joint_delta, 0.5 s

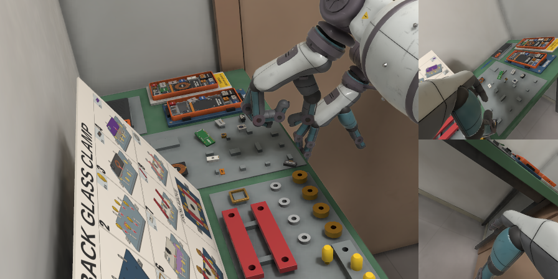R joints -16 13 -15 121 -6 -62 20, 350 -146 676, -9 -2 -100, 99 3 -9, 119, tips 21 -14 152, 30 130 154, 6 130 154. L joints 41 49 -58 133 18 -85 64, 505 126 924, 2 1 -100, -100 6 -2, 12, tips 24 -35 133, 26 -82 136, 9 -54 93. Torso joints 553. Base. Camera 585 902 1407, 6 -84 -54, -99 1 -11

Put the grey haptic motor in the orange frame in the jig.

R500500500502498499500500t500500500i500500500m500500500 L443585540483584719300501t500500500i500501500m500500500 B500500500
